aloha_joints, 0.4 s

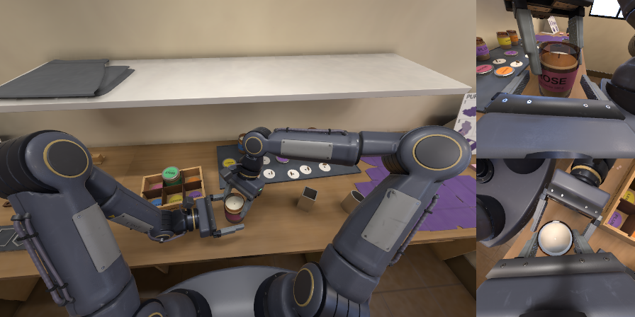R joints 26 34 68 110 -23 71 -74, 317 -35 141, -27 32 -91, 77 63 -1, 66. L joints -10 37 -9 139 100 67 2, 318 -36 103, 15 -98 -14, -99 -15 0, 104. Torso joints 421. Base. Head -8 46. Camera 52 -11 635, 68 -9 -73, -13 -99 0
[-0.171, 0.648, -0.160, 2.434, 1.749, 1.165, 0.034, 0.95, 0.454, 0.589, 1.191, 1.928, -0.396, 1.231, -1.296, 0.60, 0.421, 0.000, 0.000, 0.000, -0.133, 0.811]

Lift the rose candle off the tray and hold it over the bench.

[-0.171, 0.647, -0.160, 2.435, 1.748, 1.164, 0.036, 0.39, 0.432, 0.614, 1.177, 1.933, -0.412, 1.204, -1.293, 0.51, 0.421, 0.000, 0.000, 0.000, -0.131, 0.811]
